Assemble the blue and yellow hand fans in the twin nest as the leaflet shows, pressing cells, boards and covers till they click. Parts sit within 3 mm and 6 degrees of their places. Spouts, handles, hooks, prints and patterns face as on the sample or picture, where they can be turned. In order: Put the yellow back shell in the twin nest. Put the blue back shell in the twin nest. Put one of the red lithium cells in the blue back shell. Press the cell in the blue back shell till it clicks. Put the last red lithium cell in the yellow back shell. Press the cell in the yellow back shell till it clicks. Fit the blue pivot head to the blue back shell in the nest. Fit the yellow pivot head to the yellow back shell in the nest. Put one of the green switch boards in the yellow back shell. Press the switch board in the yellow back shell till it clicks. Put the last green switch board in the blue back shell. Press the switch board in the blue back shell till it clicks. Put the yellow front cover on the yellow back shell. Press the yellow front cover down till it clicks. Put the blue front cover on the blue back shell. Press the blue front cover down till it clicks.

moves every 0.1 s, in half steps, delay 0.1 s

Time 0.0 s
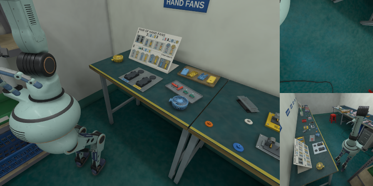C539 R403569336544590500564469430142t500418647i571541647m429541647e382484417

hold
B500499499
B501496498
B502492495
B503488493
B504484490
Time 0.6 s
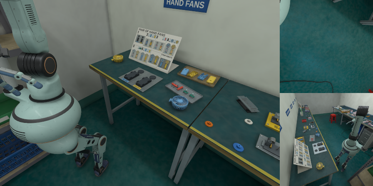C539 R404569336544590500564469430142t500418647i571541647m429541647e385484416

B504481488
B505478486
B506475485
B507471483
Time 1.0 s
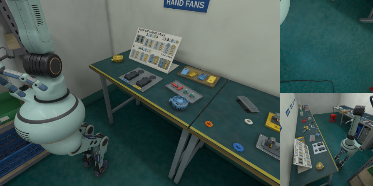C539 R410569333544590498561469427142t500418647i571541647m429541647e395484414

B507469481
B507467479
B508465478
B508464478
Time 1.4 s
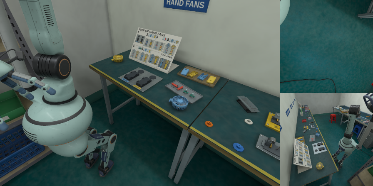C539 R419569329544590495557469424142t500418647i571541647m429541647e409484410

B508462477
B509462476
B509461475
B508462476
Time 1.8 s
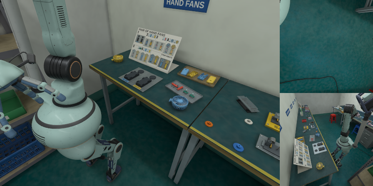C539 R430569322543590492551469420142t500418647i571541647m429541647e426484405

B508461477
B508463478
B508464478
B508466479
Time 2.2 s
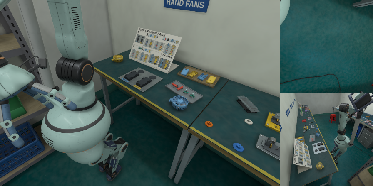C539 R440569315542590489545469416142t500418647i571541647m429541647e441484398

B508467480
B507470481
B506473483
B505476485
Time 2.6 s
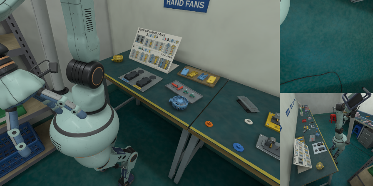C539 R448569309542590487540469414142t500418647i571541647m429541647e454484392

B505479487
B504482489
B503486491
B503490494
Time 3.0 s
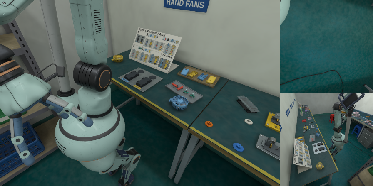C539 R453569305541590485537469412142t500418647i571541647m429541647e461484387

B502494496
hold
hold
hold
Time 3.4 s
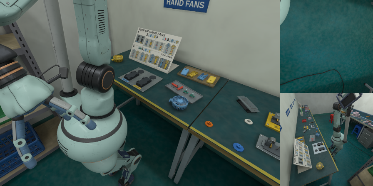C539 R454569304541590485536469412142t500418647i571541647m429541647e462484387

R509500493502498502500t500512500i490494500m510494500
R522502482502496504500
R540504468503494506500t500510499i491495499m509495499
R559506456505492509500t500507499i491495499m509495499
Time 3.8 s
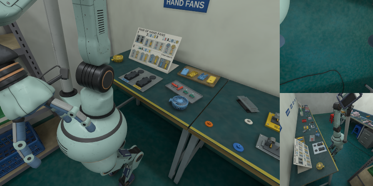C539 R457570302539591487538470413126t500429647i561535647m439535647e462483384

R578508450505488509500t500506500i490495500m510495500
R592510450505488511500t500505500i490494500m510494500
R599512457503488510500t500506500i489494500m511494500
R605514461501488508500t500507500i490494500m510494500
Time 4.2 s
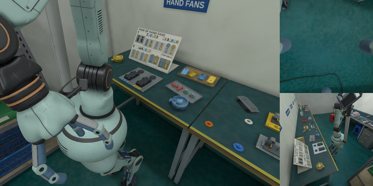C539 R474572291532594494548478415103t500437647i550529647m450529647e463483375

R606514472499488506500t500508500i490494500m510494500
R607516478499490506500t500509500i490494500m510494500
R608518488499490506500t500509500i490494500m510494500
R609518494498490504500t500509500i496497500m504497500
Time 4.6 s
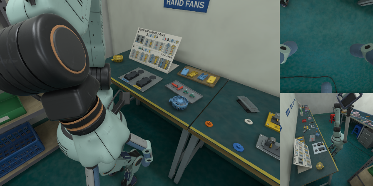C539 R497575286527596497556482419077t500447647i538522647m462522647e468485367

R608518502498490504500t500511500i496498500m504498500
R608518508498490504500t500511500
R609520514498490502500t500507499i488493497m512493497
R608520522498490502500t500504500i499499500m501499500
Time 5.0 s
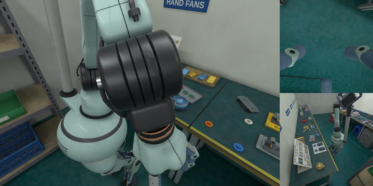C539 R520579287523597498563483424061t500460647i533519647m467519647e477487362

R605520530498492500500t500509498i490494497m510494497
R603522534498492500500t500501500i505503501m496503501
R600522539498490500500
R598522545498490500500
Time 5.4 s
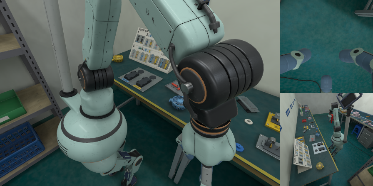C539 R543583293521598498568483429050t500465646i528516646m472516645e486490360

R595522551498492498500
R592522555498492498500
R590522560498492498500m499500500
R587522564500492498500
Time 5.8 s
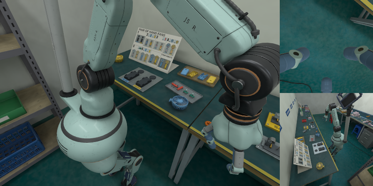C539 R564588305522598498573482433058t500463646i532519646m469519646e495494362

R581522567500492498500
R578522573498490498500
R574522577498492496500
R573524581500492496500
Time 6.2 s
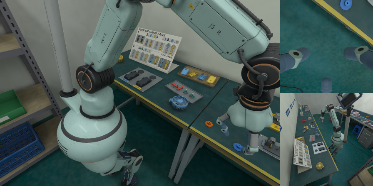C539 R582593320522597498577481438058t500463646i532519646m468519646e503498365

R569522582502492496500
R563524586502492496500
R558522589500492496500
R556522593500492496500
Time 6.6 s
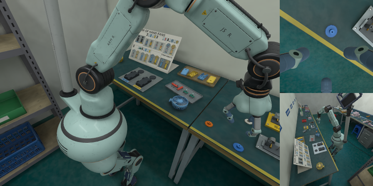C539 R596598339524597500579480443058t500463646i532519646m468518646e510502370

R552520594502492496500
R548522594502492496500
R542522595502492496500
R537522599502492496500
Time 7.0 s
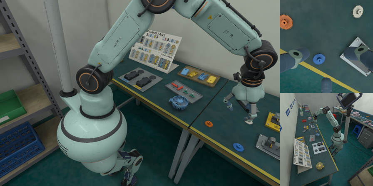C539 R608603360526596502582479447058t500463646i532519646m468519646e516507377

R535520603502492496500
R531520604504492496500
R526520606504494496500
R522520605504494496500
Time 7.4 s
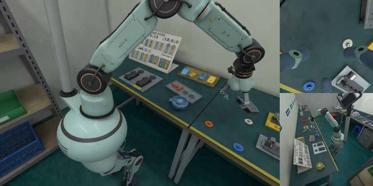C539 R615607382528596506585478451058t500463646i532519646m468519646e520511385

R516520604504492496500
R514518604504492496500
R510518608504492496500
R504518607504492496500
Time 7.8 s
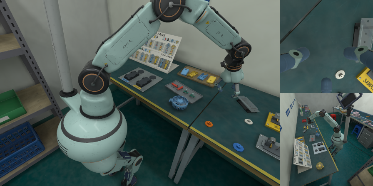C539 R618611405530595510587477455058t500463646i532519646m468519646e523515394

R500516609506494497500
R496518606506494497500
R494518608506492497500
R490516610506492497500
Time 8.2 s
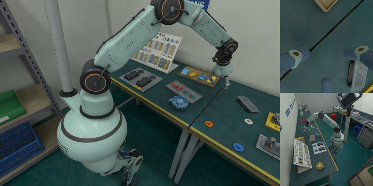C539 R618615429531594515588477459058t500463646i532519646m468519646e524519403

R484516607506492499500
R480514606506494499500
R478514604506494499500
R474514606506492499500
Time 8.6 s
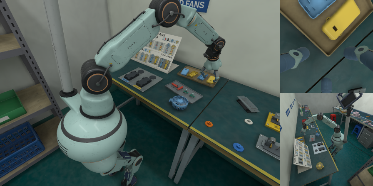C539 R615618453531593520590478463058t500463646i532519646m468519646e523523413

R470514605506492499500
R467514601506494499500
R466512589506494499500
R469508575506494499500
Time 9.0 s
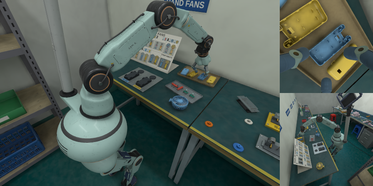C539 R608621476531592525592478466058t500463646i532519646m468519646e521527422

R478506554
R486504533504498500500
R492502515
R498500504
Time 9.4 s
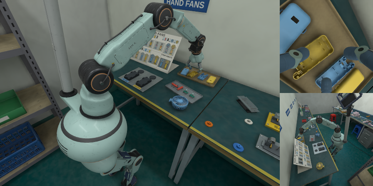C539 R604623486530591529592479468058t500463646i532519646m468519646e520529425

hold
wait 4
R502500498
hold
hold
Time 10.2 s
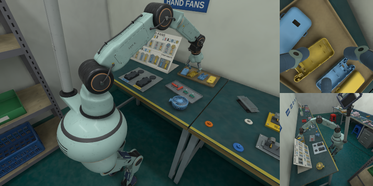C539 R604623486530591529592479468058t500463646i532519646m468519646e520529425

hold
R500510502
R500520504
R500534504500500498500
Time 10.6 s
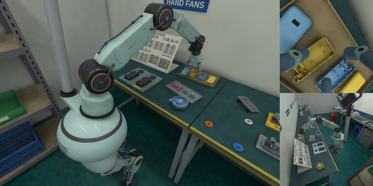C539 R604625486530591529592479468058t500463646i532519646m468519646e520530425

R500542504
R498538504
R500524502
R500514500
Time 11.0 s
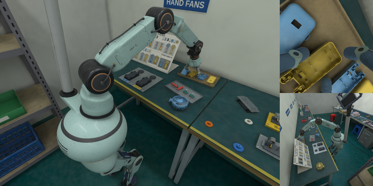C539 R604632487531590529592479468058t500463646i532519646m468519646e522533427

R500504500
Rt500499501
hold
Rt500504501i496498500m504498500
hold
Rt500505500i496498500m504498500
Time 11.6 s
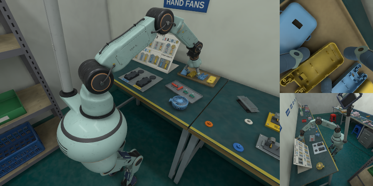C539 R603632487531590529592479468055t500465647i531518646m470518646e522534427

Rt500505500i496498500m504498500
Rt500502500i499499500m501498500
Rt500505498i495497498m506495498
R502500500
R502490500t500506499i495497499m507494498
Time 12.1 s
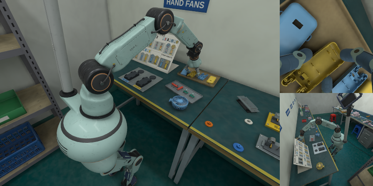C539 R603633487531590529592479468047t500468646i525515645m472517646e522534427

R496478498500498500500
R477466491500486500500
R455464485500470500500t500506498m505494498
R436470477500456500500
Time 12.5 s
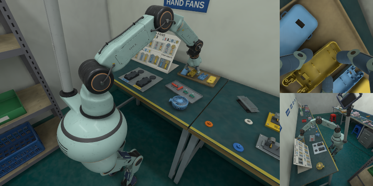C539 R600627486529590532594478475043t500469647i522513645m473518646e519527424

R425482471500448502500
R421490473500440502500
R417496473500432502500m504492498
R417498471500424502500
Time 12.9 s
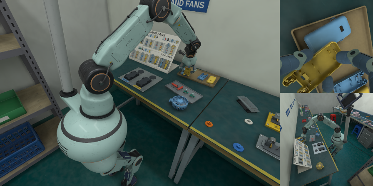C539 R584624480515590540596478515043t500469647i522512645m473518646e514517418

R419498471500420504500
R419498473500416504500
R419498473500412502500
R419500473500408502500
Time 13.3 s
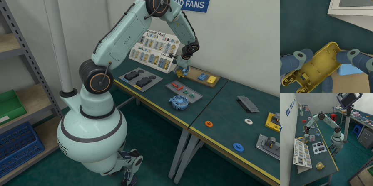C539 R565623474489591541571478567043t500469647i522512645m473517646e512513416

R418500475500408502500
R420500475498408502500
R416500475498406502500
R416500475498408502500
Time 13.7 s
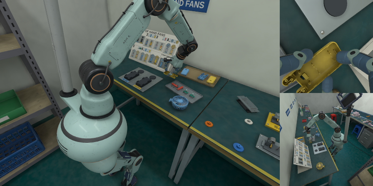C539 R547623468467591525512478597043t500469647i522512645m473517646e510513418

R416498477498410502500
R416498477500414502500
R416498475500418502500
R416498475498422502500
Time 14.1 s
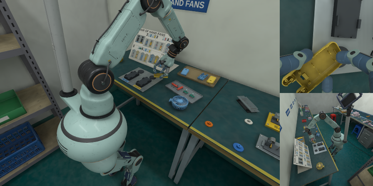C539 R528623462458591499451478584043t500469647i522512645m473517646e503509422

R416498477498428500500
R418498477500434500500
R426498478500442502500
R447498484498452502500
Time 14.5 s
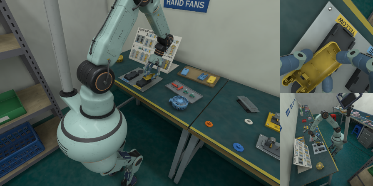C539 R511623456465591478415479548043t500469647i522512645m473517646e492504424

R467500492500462500500
R484500496500478500500
hold
hold
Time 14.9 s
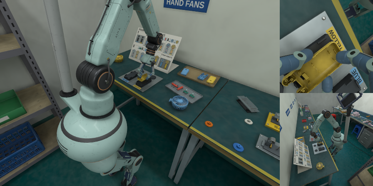C539 R504623454472591470406479527043t500469647i522512645m473517646e489503424

hold
R500506500500502500500
R498514500502504498500
R498522500502504498500
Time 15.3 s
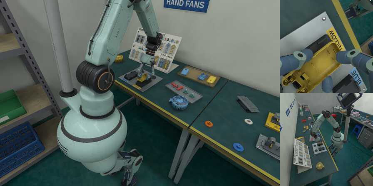C539 R504624454471591471406480528043t500469647i522512645m473517646e489503425

R498524498502504498500
R500520498
R500514500
R500508500
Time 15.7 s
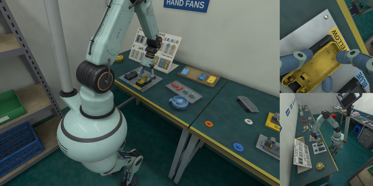C539 R504628454472592472407480529043t500469647i522512645m473517646e491505426

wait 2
Rt500503499m502496499
Rt500499500m501500500
Rt500498500i502501500m498501500
Rt500496500i504502500m496502500
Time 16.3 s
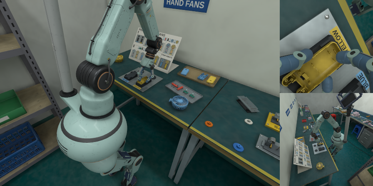C539 R504629454472592472407480529044t500468647i522512645m473518646e491505426

Rt500493500i509505501m493503500
Ri509505501m492502500
Rt500497500i507504501m496500500
Ri505503501m499499500
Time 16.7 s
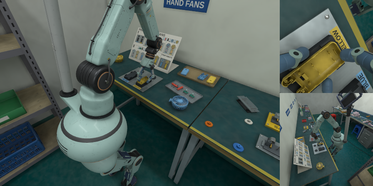C539 R504629454472592472407480529060t500461647i530517646m466521646e491505426

R500494500m501499500
R500482502
R500474502
R500470500
